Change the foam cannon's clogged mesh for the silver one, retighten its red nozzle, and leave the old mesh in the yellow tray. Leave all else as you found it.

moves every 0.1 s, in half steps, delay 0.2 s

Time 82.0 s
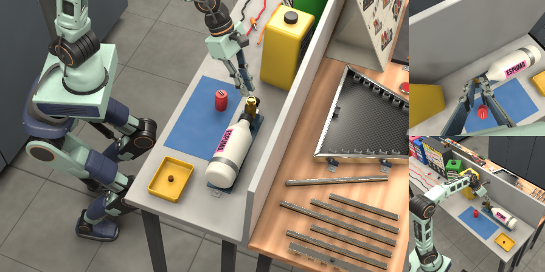C554 R532781499537589473441500419013e421699538

R500514500
R498506499
hold
hold
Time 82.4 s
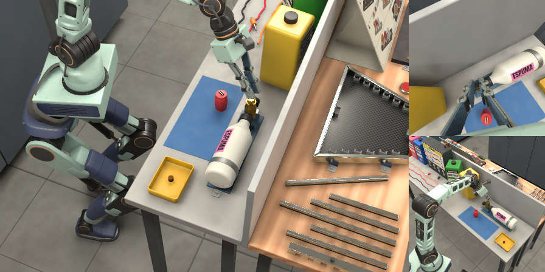C554 R534784499539588473442500418013e424700537

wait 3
R500504500
R500510500
R500514500
R502512501
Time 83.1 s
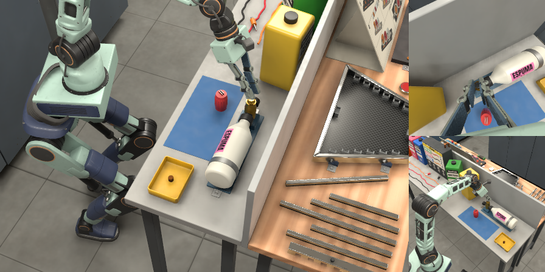C554 R534784499539588473442500418013e424700536

R502512501
R499516502
R499520502
R499524502
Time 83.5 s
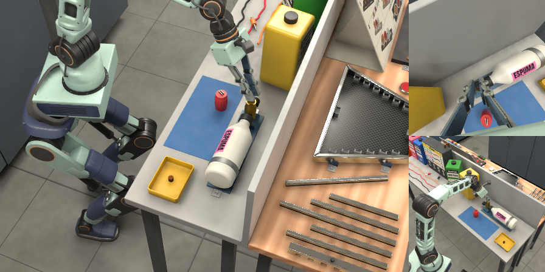C554 R534786499539588473442500418013e425700536

R500526500
hold
R500518500
R500512500
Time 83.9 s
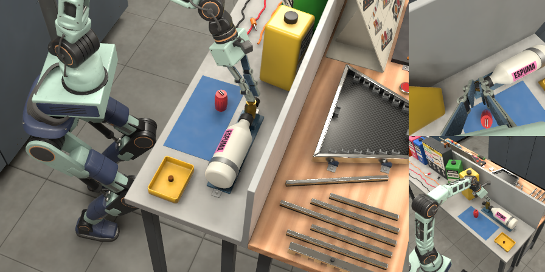C554 R534787499540587472442500418013e425700536

R499510502
hold
hold
R499506502501500503539
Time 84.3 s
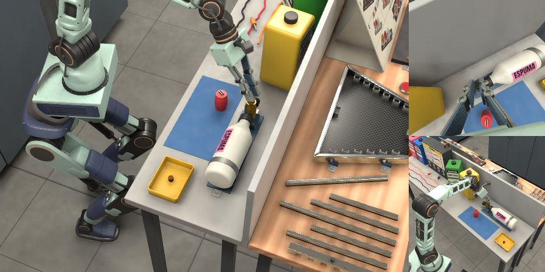C554 R534787499539588472442500418013e425700536

R500502500
R499488502
R497474503501500503500
R485478511505500509500
R470494522513498516500
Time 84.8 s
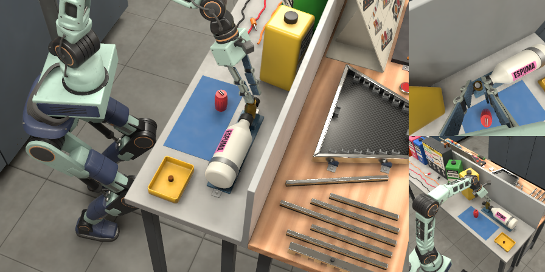C554 R534786499538588473442500418032e425700536

R459508533517498522500
R453518537518498526500
R450526539519498529500
R453530537519498527500
